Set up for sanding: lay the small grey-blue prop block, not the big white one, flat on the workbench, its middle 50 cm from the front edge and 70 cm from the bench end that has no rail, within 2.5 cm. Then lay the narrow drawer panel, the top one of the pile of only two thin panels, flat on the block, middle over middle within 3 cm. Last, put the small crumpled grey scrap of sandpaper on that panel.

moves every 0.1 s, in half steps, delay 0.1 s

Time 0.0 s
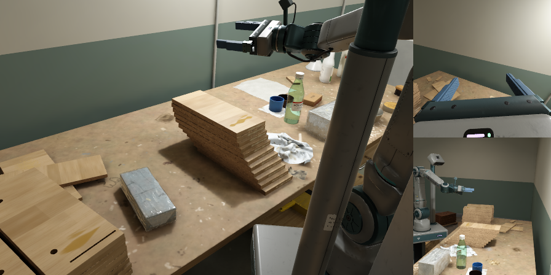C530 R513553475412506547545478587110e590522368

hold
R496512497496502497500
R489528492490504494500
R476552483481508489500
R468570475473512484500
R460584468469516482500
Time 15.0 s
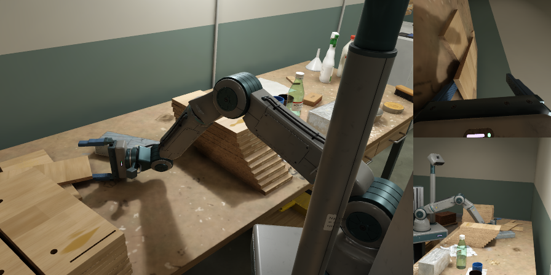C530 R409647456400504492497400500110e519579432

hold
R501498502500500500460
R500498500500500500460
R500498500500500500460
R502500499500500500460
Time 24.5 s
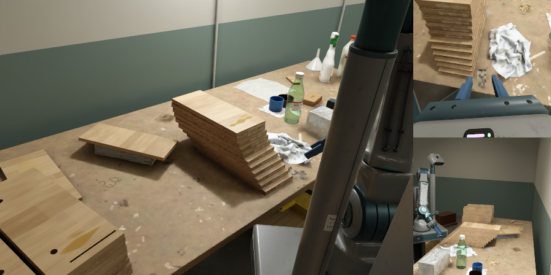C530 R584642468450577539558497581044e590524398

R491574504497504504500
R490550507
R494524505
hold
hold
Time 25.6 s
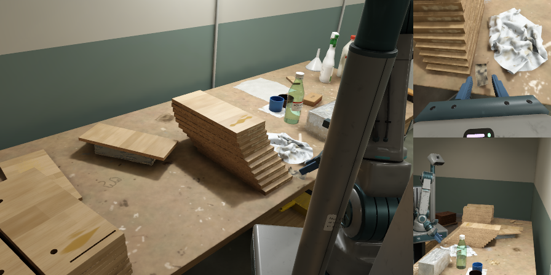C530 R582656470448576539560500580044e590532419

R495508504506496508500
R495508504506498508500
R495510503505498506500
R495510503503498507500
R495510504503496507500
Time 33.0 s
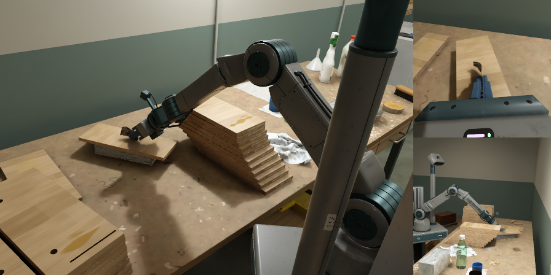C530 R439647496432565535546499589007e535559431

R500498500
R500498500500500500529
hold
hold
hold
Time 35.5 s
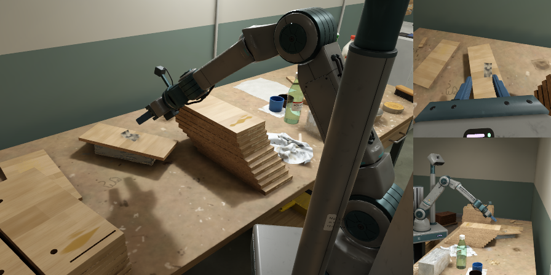C530 R452624485432565535546499589047e547539414

done
